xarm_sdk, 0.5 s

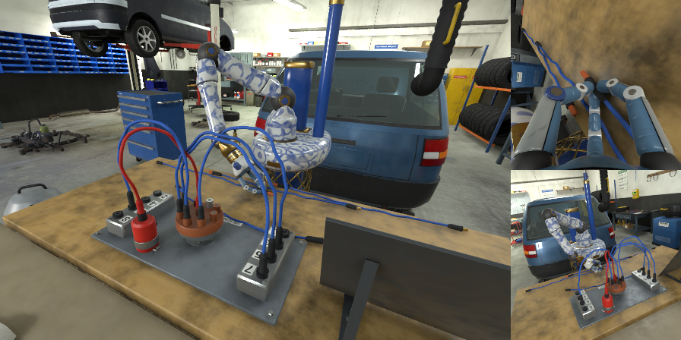R 317 23 15, 8 75 -65, -7 -65 -76, 9, tips 0 -12 145, 11 4 145, -12 4 145. Base. Camera 1044 318 432, -84 -37 -39, -42 91 3
arm.set_servo_cartesian([316.7, 23.0, 14.9, -130.6, 0.0, -6.2])
arm.set_gripper_position(52)
arm.move_thumb(0.0, -12.5, 145.3)
arm.move_index(11.3, 3.6, 145.2)
arm.move_middle(-12.0, 3.9, 145.2)
base.move(0.0, 0.0, 0.0)

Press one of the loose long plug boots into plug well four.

arm.set_servo_cartesian([316.9, 23.6, 39.8, -130.8, -0.1, -6.2])
arm.set_gripper_position(0)
arm.move_thumb(0.0, 0.3, 138.9)
arm.move_index(-6.4, -3.7, 135.2)
arm.move_middle(5.3, -3.3, 135.4)
